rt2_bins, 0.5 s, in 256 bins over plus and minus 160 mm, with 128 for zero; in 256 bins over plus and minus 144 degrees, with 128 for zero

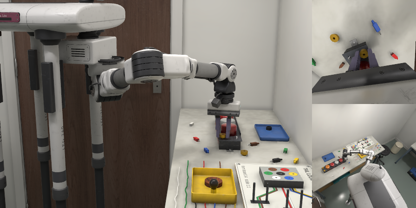R 659 74 914, 0 -1 -100, -100 -7 0, 23. Base. Camera 906 -1405 1389, -31 92 -24, 95 32 0

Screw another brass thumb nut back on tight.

0 128 128 127 128 128 144 167 128 128 128
